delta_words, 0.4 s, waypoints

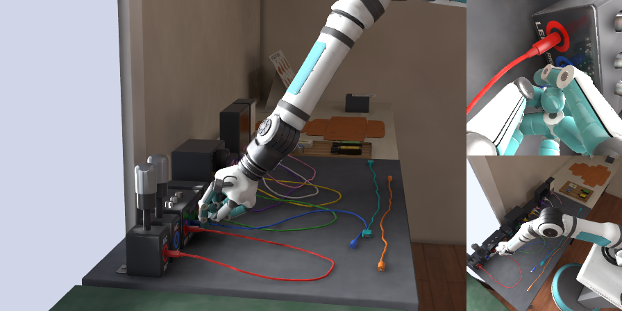R -58 479 1504, -60 79 13, -4 -19 98, 16, tips 0 18 119, 2 -9 143, -2 8 143, 17 -13 98, 23 8 76. Base. Camera 519, 0 21 98, 100 0 0

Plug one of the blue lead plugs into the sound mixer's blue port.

R right 4 up 1 near 1 tipaway 0 open 5t500510482i498512497m508491499r495496496l497499517 B500500500
